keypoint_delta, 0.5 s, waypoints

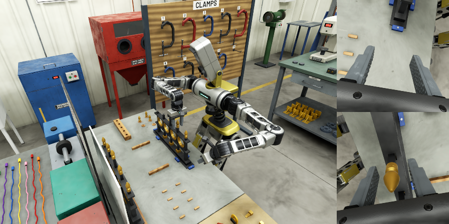R 24 774 1070, 0 100 0, -86 0 -51, 45. L 156 813 813, -31 79 53, 86 0 51, 55. Base. Camera 1019, -2 53 85, 100 4 0

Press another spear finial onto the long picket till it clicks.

R486480525500499500499500500 L500500500 B500500500
